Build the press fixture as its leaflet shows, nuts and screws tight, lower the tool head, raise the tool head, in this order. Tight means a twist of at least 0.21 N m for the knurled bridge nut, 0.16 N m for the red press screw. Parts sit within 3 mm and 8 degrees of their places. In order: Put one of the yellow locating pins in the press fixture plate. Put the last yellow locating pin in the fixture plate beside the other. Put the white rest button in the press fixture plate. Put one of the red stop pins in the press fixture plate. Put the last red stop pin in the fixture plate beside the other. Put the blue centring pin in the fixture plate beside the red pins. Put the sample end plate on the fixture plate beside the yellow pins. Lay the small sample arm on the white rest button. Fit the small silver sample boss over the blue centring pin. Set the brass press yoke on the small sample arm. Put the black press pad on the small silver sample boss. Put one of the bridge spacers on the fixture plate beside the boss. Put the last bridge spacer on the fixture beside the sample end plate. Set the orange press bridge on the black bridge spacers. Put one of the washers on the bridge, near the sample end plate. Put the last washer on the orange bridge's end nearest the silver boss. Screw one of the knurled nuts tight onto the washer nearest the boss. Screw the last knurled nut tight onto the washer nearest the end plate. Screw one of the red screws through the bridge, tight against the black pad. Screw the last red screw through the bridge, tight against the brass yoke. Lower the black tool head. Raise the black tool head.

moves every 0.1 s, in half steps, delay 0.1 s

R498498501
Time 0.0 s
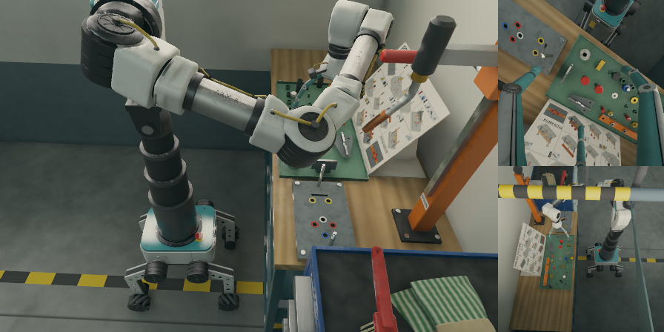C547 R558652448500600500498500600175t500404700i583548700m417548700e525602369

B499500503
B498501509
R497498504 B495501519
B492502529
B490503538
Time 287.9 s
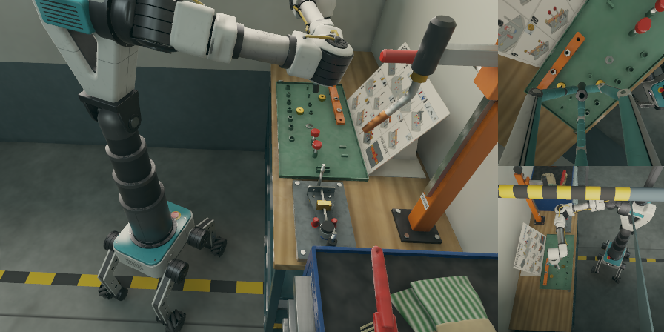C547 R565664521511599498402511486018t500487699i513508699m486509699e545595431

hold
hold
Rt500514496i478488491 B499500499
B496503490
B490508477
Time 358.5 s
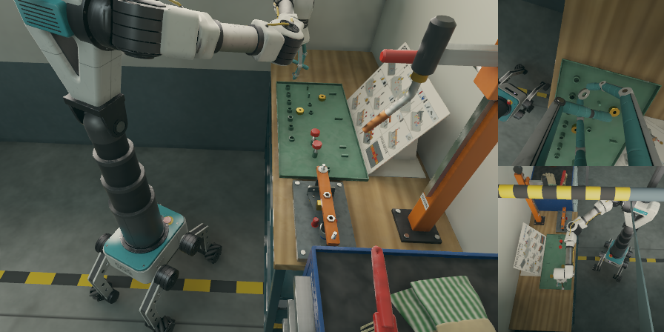C547 R547679554500600500596500470049t500553654i518508700m483508700e520602465

R471496532502494499500 B500500489
R473498528500494500500 B500500490
R474496525499494498500 B500500491
R478496524 B500501492
R481498520500496500500 B499501493
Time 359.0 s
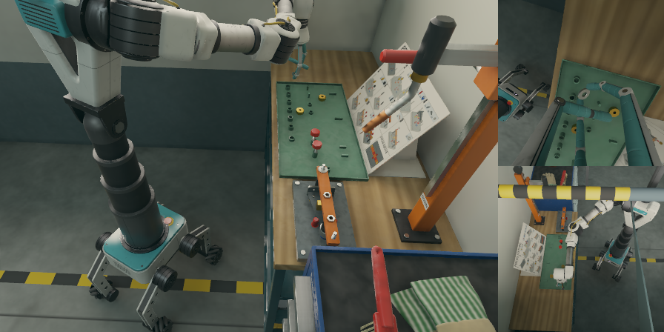C547 R546679555500600500596500471049t500553654i518508700m483508700e517602467

R482496518502496499500e492492520 B500500494
R485496514 B500500495
R488496512 B500500495
R490498507500498500500
R491496504 B500500498
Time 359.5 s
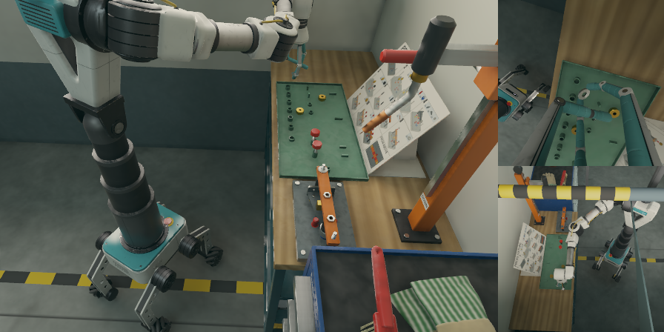C547 R546679556500600501596500471049t500553654i518508700m483508700e516601467

R493498503
hold
hold
hold
hold
R496482497
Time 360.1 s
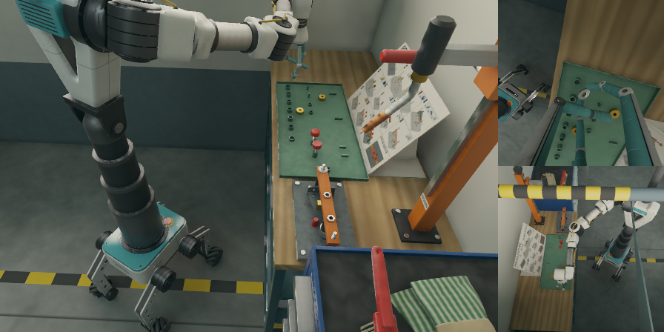C547 R546679556500600500596500471049t500553654i518508700m483508700e516601468

R497464495
R497446479
R497440457
R501450422
R501466391
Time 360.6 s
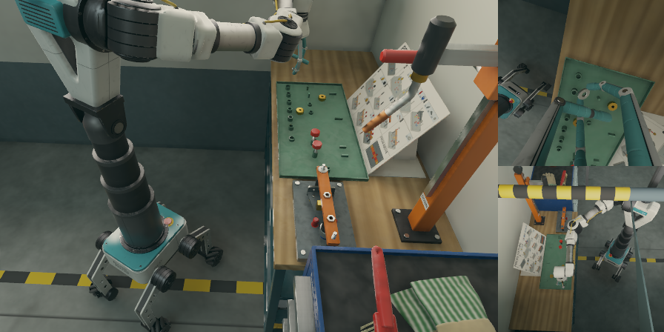C547 R546671550501600501596499471049t500553654i518508700m483508700e521599460

R502482369e560504365
R500488360e553498360
R501490358
R499488359
R498490357
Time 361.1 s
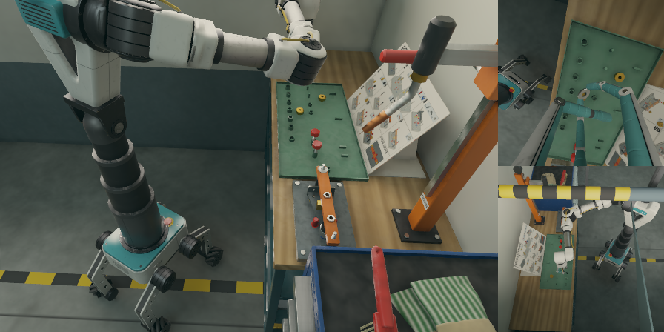C547 R547668523501600501596499471049t500553654i518508700m483508700e532599430

R500488356
R500490356
R501488358
R500490360
R499488359497500499500
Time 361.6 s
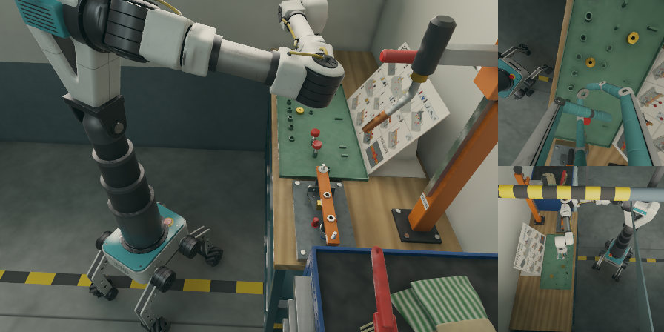C547 R547667493501600501596499471048t500553654i518508700m484507699e534592401

R499490359
R499490359496500497500
R499490359496502497500
R501488358
R499488359498500496500
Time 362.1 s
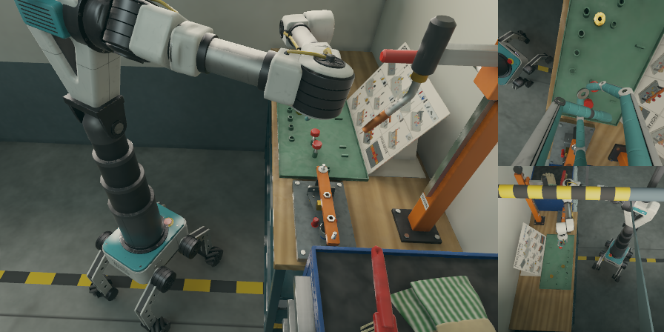C547 R548665464503600499596497471048t500553654i518508700m484507699e529577375

R499488359498500496500e442408392
R499490359497500495500e435410400
R499490359e428410410
R498492357497500495500
R497492358496500491500
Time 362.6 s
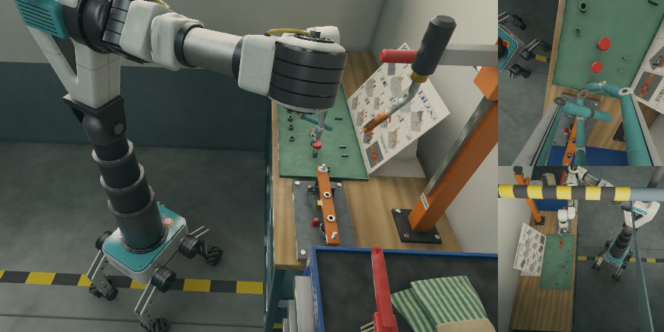C547 R549664434506600498595493471048t500553654i518508700m484507699e515557355

R496490360496500486500
R491492360494500483500
R491494360492500477500e410426445
R489498359492500473500e408436451
R487498360491502471500e406446452
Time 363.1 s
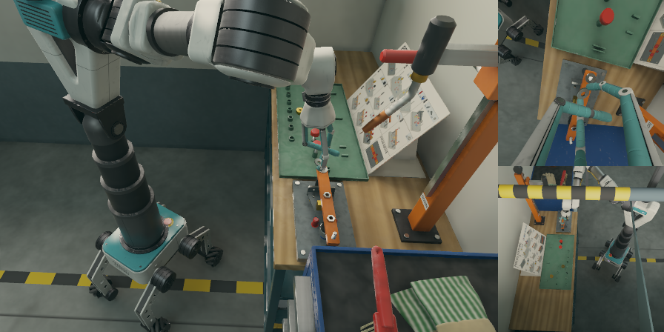C547 R549663405520598494594479472048t500553654i518508700m484507699e497540342

R485498361493502470500e403458453
R485498361493500470500e399474451
R488500362491500471500e398492449
R494502366490500469500
R504504374490500469500
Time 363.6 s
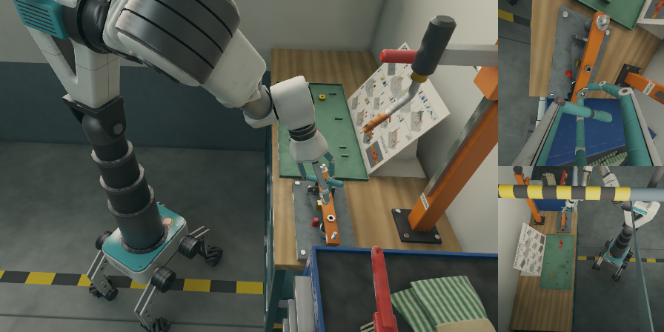C547 R549663376540591488587459473048t500553654i518508700m484507699e476535332

R509514394491500471500e433532461
R512524417493500477500e467528478
R507532450495500485500e500522491
R504530476e517518499
R501522493e524510504
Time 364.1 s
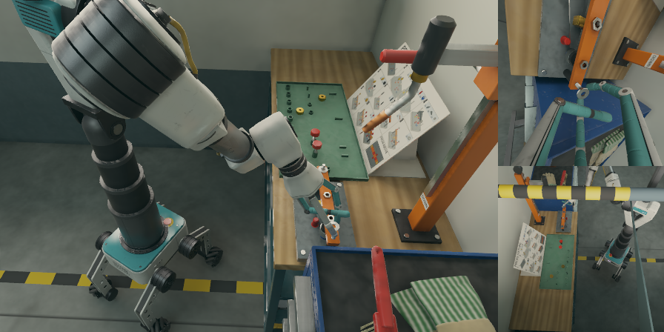C547 R551667359553583484580445475048t500553654i518508700m484507699e467540327

R500514500e525502506
R499506503e524496509
R499502503e522492509
Re517494507
hold
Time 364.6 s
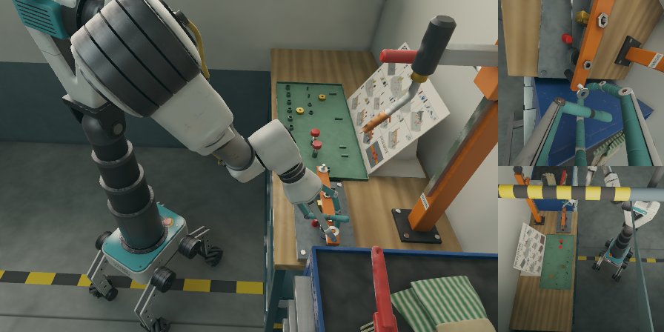C547 R551669359553583484579445475048t500553654i518508700m484507699e471539328

hold
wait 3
R500498504
hold
hold
hold
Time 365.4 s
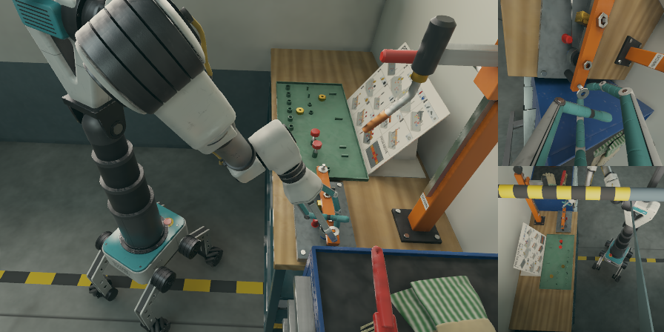C547 R552669359553583484579445475048t500553654i518508700m484507699e471539329

R504498503502500504500
R508498503502500510500
R511498504503500512500
R509498505502500513500
R504498505502500508500
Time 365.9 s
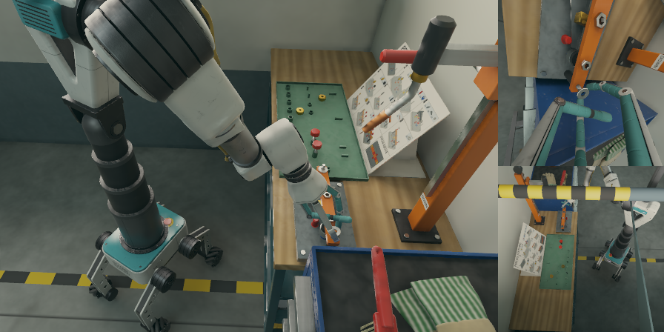C547 R553670359548586485582450474048t500553654i518508700m484507699e475535331

hold
hold
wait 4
R498496501
R497496499501500497500
R497500499
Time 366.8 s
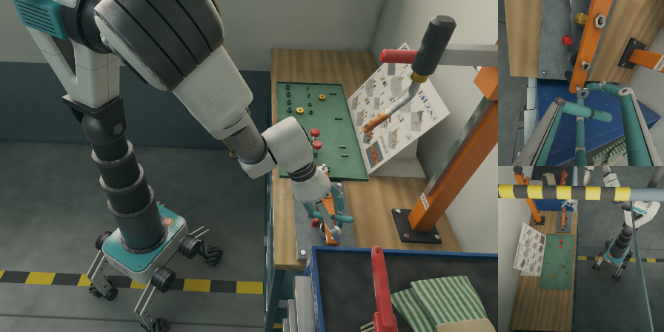C547 R553669359547587486583451474048t500553654i518508700m484507699e476534332

R496504500
R498508501
R499508503
R499504503
hold
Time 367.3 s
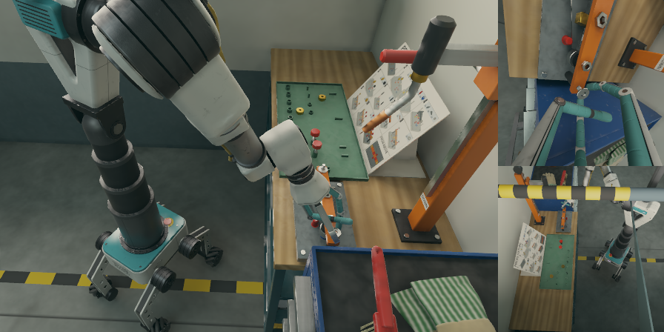C547 R553671359548587486583450474048t500553654i518508700m484507699e475536331

hold
R499506503
R499512503
R499516503
R498516501
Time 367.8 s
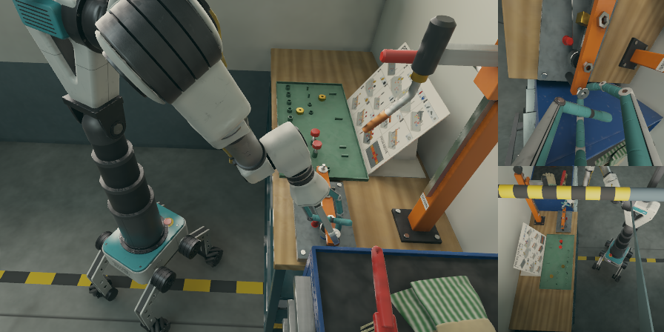C547 R553673359548587486583450474048t500553654i518509700m484507699e476538331

hold
hold
hold
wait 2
Ri507504500m493504500
Rm494504500
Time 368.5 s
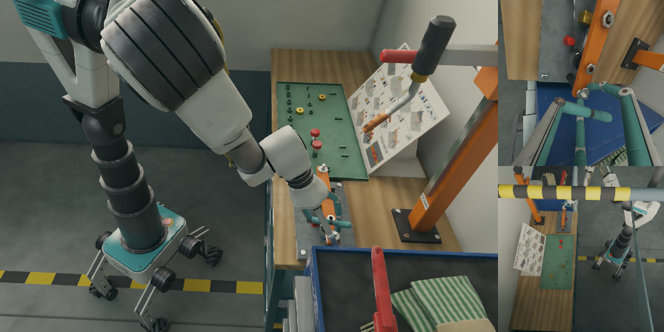C547 R553674359548587486583450474048t500553654i518509700m484507699e476539330

Rm494503499
Ri504503500m494504500
Ri501502500m497503500
hold
hold
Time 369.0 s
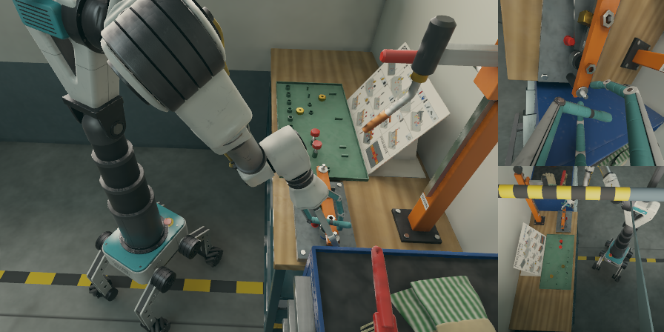C547 R553674359548587486583450474061t500553654i525514700m475514699e476539330

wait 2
R495482504
R491462504
R487440506
R486426507
R487432506
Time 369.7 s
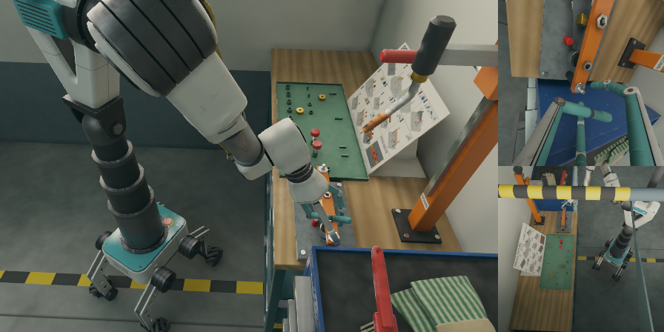C547 R551667359548587486583450474061t500553654i525514700m475514699e473532332

R491444504
R495466503
R496482502
hold
hold
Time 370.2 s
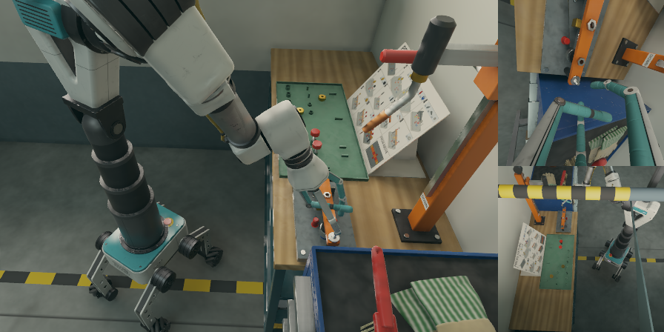C547 R550660360548587486583450474061t500553654i525514700m475514699e469525334

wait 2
Re490524485
Re475542470
Re463556460
Re462562458
Re461568461
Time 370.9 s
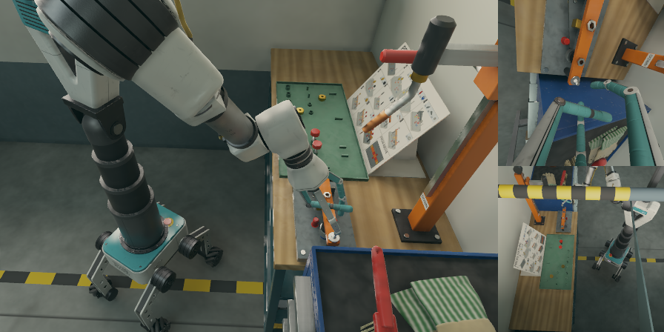C547 R550660359548587486583450474061t500553654i525514700m475514699e463532329

Re461572461
Re468568469
hold
hold
hold
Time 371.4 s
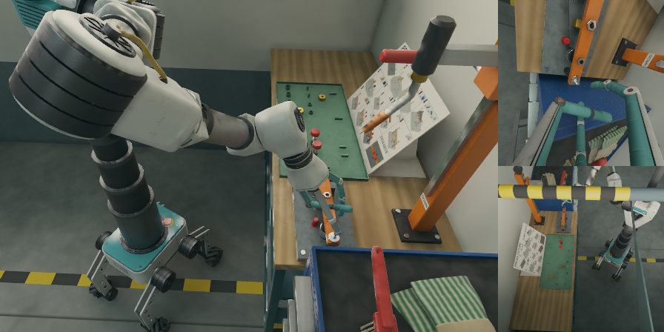C547 R550660359548587486583450474061t500553654i525514700m475514699e456543323

hold
R499484507498498501500t500485516i490494500m510495501e514474511
R499470516498492505500t500435543i494497500m505498501e529440528
R497470546494478516500t500432539i501501499m499501500e563412550
R495478578491464527500t500448523
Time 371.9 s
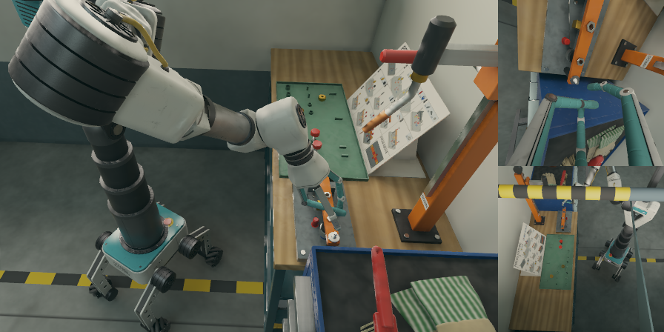C547 R550656361546588487585453478019t500498694i520511700m480512700e460535327

R495492606488450535500t500473506i505503500m495503500
R498500621487442537500e629426594
R502504630488436539500e627454590
R504504635491434537500e621476587
R506506639493430537500e614498577
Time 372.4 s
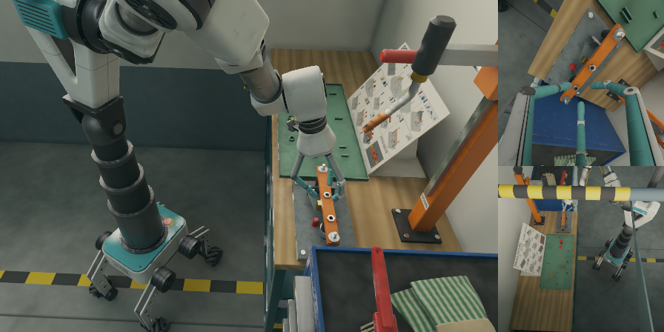C547 R549657385526596493595476518045t500471700i525514700m475514700e484521344

R505506641495428536500e607520567
R506508643498426532500
R504508644500426529500
R502510645500426524500
R502516643500424518500
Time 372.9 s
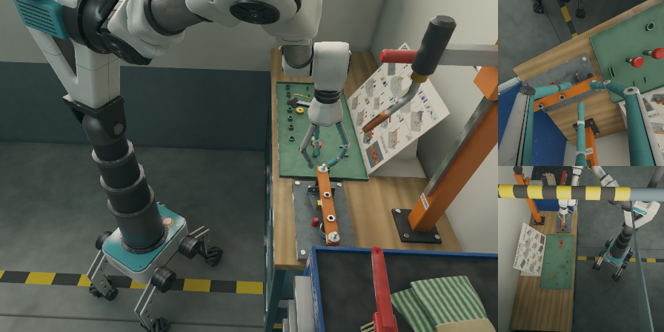C547 R550659415506600499576496565045t500471700i525514700m475514700e504529355

R501522641499424512500
R501528641501424506500
R500532640502426504500
R499534638501426502500
R499534638500426500500
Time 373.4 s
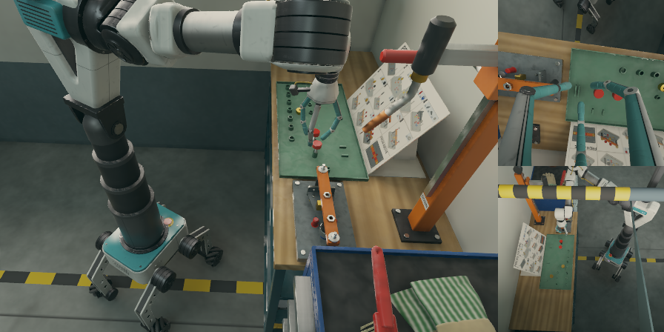C547 R550665444500600500532500595045t500471700i525514700m475514700e522555365

R499534638500426500500
R499534638502426499500
R499534638502424499500e523678604
R497534639502424499500e513656620
R497534639501424497500e506628630
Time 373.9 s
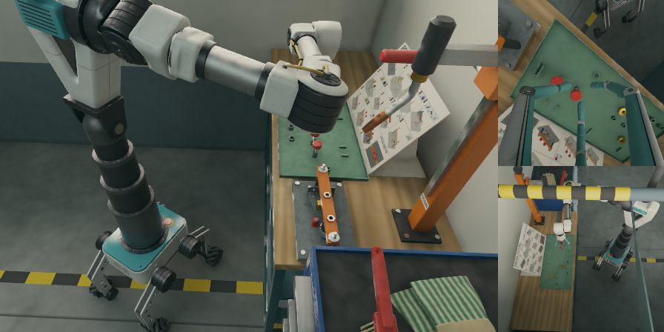C547 R551673472499600500478500598045t500471700i525514700m475514700e530594383

R497534639501426497500e501604637
R497534639501426497500
R499534638501424497500
R498534636501426497500
R498536621501434497500
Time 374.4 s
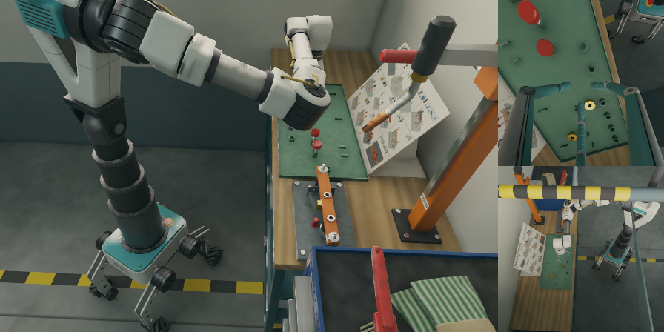C547 R551681501499600499431500573045t500471700i525514700m475514700e529611412

R497538601501444497500
R498538565501464497500
R498536534502480499500
R499524512
hold
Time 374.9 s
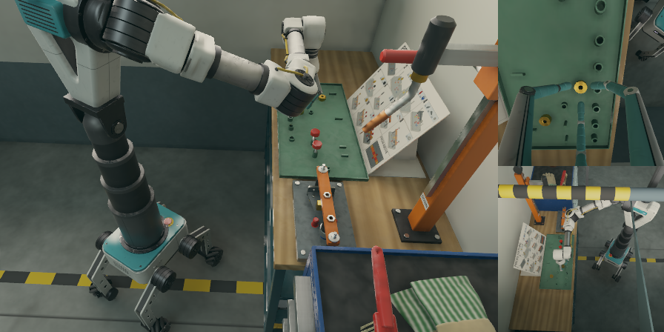C547 R552688515499600499415500553045t500471700i525514700m475514700e526616427

hold
hold
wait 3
R496496497
R496496495
hold
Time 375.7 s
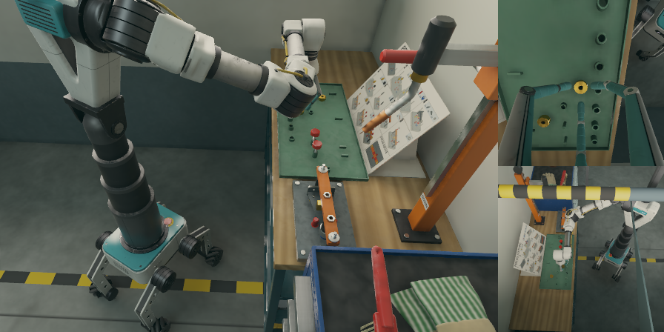C547 R552689515500600500415500553045t500471700i525514700m475514700e526616426

hold
hold
hold
Re511478499
Re519460498
Re525444497
